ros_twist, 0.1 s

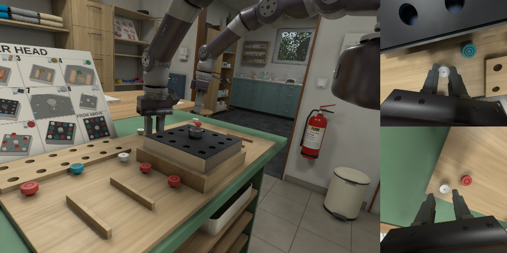R 627 -216 77, 8 5 -100, -58 81 0, 38. L 565 94 35, -1 -1 -100, 40 92 -1, 24. Base. Camera 121 534 262, 56 -78 -28, -80 -60 9

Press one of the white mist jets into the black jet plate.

right_twist: {linear: {x: 0.000, y: 0.000, z: 0.000}, angular: {x: 0.00, y: 0.00, z: 0.00}}
right_gripper: {position: 0.038}
left_twist: {linear: {x: -0.007, y: 0.006, z: 0.109}, angular: {x: 0.00, y: 0.00, z: 0.00}}
left_gripper: {position: 0.012}
cmd_vel: {linear: {x: 0.000, y: 0.000}, angular: {z: 0.00}}
